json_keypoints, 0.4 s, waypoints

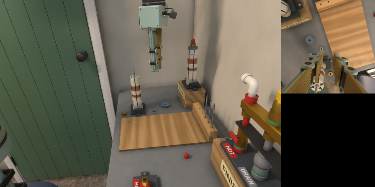R 819 180 272, -1 0 -100, -44 -90 1, 26. Base. Camera 737 -580 534, 0 89 -46, 100 -5 -9
{"arm": {"points": [820.7, 180.0, 391.8, 829.5, 200.6, 271.7, 809.2, 159.3, 271.9]}, "base": [0.0, 0.0, 0.000]}

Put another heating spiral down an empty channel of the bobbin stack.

{"arm": {"points": [938.4, 97.8, 386.5, 948.1, 118.7, 266.5, 930.4, 76.2, 266.5]}, "base": [0.0, 0.1, 0.000]}
